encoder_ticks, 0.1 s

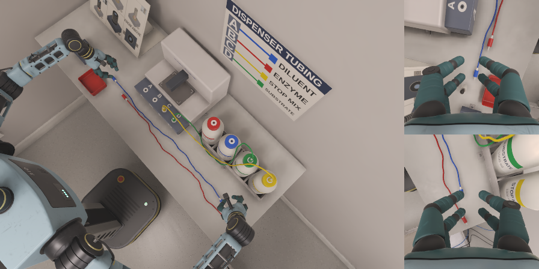R joints 4 72 -3 88 87 -75 20, 469 -474 162, 26 25 -93, 90 -40 15, 24, tips 19 -20 131, 19 20 131, -19 21 131, -19 -20 131. L joints 38 51 -33 82 74 -81 18, 546 322 139, 19 -31 -93, -98 -11 -16, 24, tips 18 20 131, 19 -20 131, -19 -20 131, -19 20 131. Torso joints 769. Base. Camera 393 -377 1197, 19 17 -97, 67 -74 1
2098,2870,2009,3048,3042,1191,2272,24,19,-20,131,19,20,131,-19,21,131,-19,-20,131,2477,2632,1671,2987,2891,1128,2254,24,18,20,131,19,-20,131,-19,-20,131,-19,20,131,769,0,0,2048

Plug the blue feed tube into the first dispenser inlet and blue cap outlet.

2272,2805,1823,3031,2886,1083,2289,24,19,-20,132,19,21,131,-19,21,132,-19,-21,131,2611,2558,1571,2804,2793,1033,2107,24,18,21,131,19,-20,131,-19,-20,131,-19,21,132,769,0,0,2048
